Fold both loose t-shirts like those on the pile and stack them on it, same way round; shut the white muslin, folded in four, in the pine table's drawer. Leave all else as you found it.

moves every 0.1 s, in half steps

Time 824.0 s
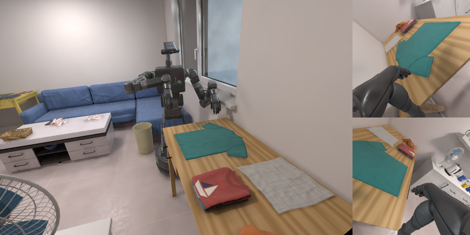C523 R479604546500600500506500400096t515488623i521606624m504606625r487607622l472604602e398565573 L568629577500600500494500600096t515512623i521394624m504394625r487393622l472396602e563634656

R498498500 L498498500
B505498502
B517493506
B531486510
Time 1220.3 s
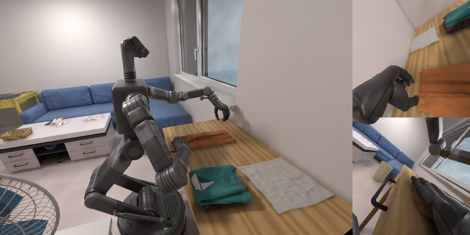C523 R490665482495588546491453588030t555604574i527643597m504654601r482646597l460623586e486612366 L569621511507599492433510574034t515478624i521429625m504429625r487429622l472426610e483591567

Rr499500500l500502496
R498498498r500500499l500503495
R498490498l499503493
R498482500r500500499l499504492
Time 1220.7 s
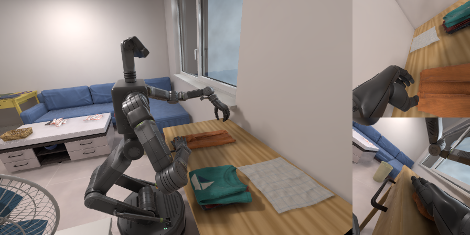C523 R490664482495589546491454588029t555604574i527643597m504653602r482644599l460625582e486612366 L569621511507599492433510574034t515478624i521429625m504429625r487429622l472426610e483591567

R500478500r500500498l499502495
R500474500m500501500r500501497l500499502
R498472500l501495508
R498474500l501496507
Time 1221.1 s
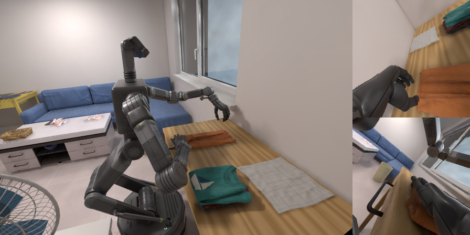C523 R490659482495589546491454588030t555604574i527643597m504654602r483643601l460624584e486611365 L569621511507599492433510574034t515478624i521429625m504429625r487429622l472426610e483591567

R498476500m500501499l500498503
R500478500m500502498r500503497
R505480503
R513480506500504500500r500503497
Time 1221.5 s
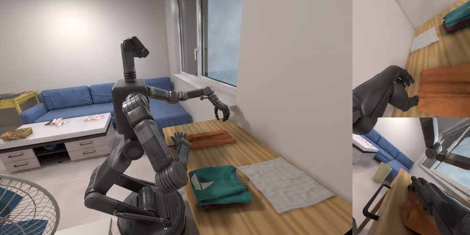C523 R491655483495589546491454588030t555604574i527643597m504654601r483645598l460623585e486611364 L569621511507599492433510574034t515478624i521429625m504429625r487429622l472426610e483591567

R520480509r500502497
R524482510500506500500
R530484511500508500500
R530490511500508498500r500501498
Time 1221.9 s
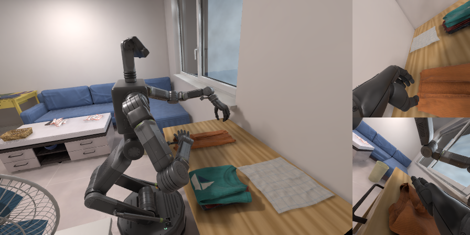C523 R496652485497589546495454589030t555604574i527643597m504654601r483644599l460623585e487611366 L569621511507599492433510574034t515478624i521429625m504429625r487429622l472426610e483591567

R530494511500506498500
R528498512502506500500
R530504511502508500500
R530510511500508500500
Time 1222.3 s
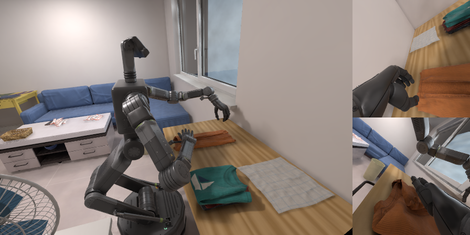C523 R503652487500589546500454589030t555604574i527643597m504654601r483643601l460623585e488613368 L569621511507599492433510574034t515478624i521429625m504429625r487429622l472426610e483591567

R528512512500506500500r499503497
R524514510500506500500
R517516507r499503497
R509516505500504498500r500502497
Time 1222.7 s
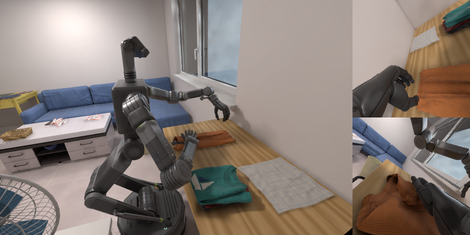C523 R508656489501589546503454589030t555604574i527643597m504654601r482645597l460623585e490614371 L569621511507599492433510574034t515478624i521429625m504429625r487429622l472426610e483591567

R504516501500502498500
R500518500
R498522498r500501498
R498524500
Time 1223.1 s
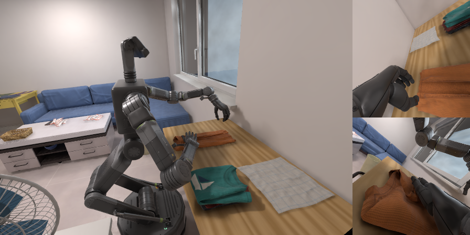C523 R508660489502589546503454589030t555604574i527643597m504654601r483643600l460623585e489615372 L569621511507599492433510574034t515478624i521429625m504429625r487429622l472426610e483591567

R498522500
R500522500
R500518500
R498514500r500503497
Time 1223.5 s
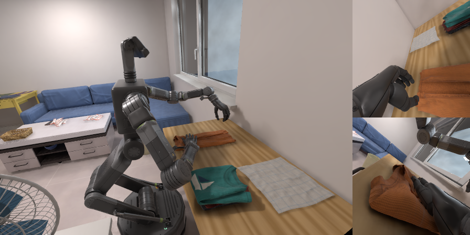C523 R508664489502589546503454589030t555604574i527643597m504654601r483643600l460623585e490615372 L569621511507599492433510574034t515478624i521429625m504429625r487429622l472426610e483591567

Rr499503496
R498504498r499503496
R498504498r499502497
Rt501500500r500499500
Rr500499501
